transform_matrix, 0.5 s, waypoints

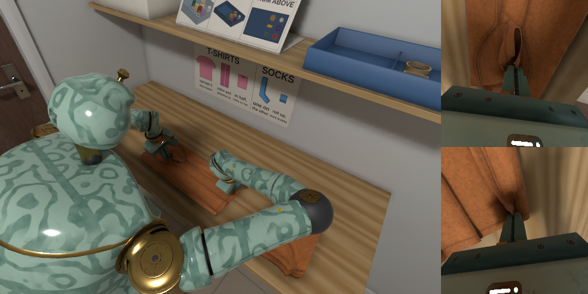R 530 -125 23, 42 -1 -91, 91 1 42, 3. L 449 186 32, 24 1 -97, -97 0 -24, 4. Base. Camera 51 -423 732, 57 46 -67, 66 -75 4
right matrix: -0.005 0.907 0.422 0.530 1.000 0.009 -0.008 -0.125 -0.011 0.422 -0.907 0.023; gripper: 0.003
left matrix: 0.002 -0.971 0.241 0.449 -1.000 -0.001 0.006 0.186 -0.006 -0.241 -0.970 0.032; gripper: 0.004
base: 0.000 0.000 0.000

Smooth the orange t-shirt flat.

right matrix: -0.007 0.944 0.330 0.523 1.000 0.011 -0.010 -0.124 -0.013 0.330 -0.944 0.025; gripper: 0.020
left matrix: 0.002 -0.986 0.168 0.444 -1.000 0.000 0.008 0.186 -0.008 -0.168 -0.986 0.031; gripper: 0.022
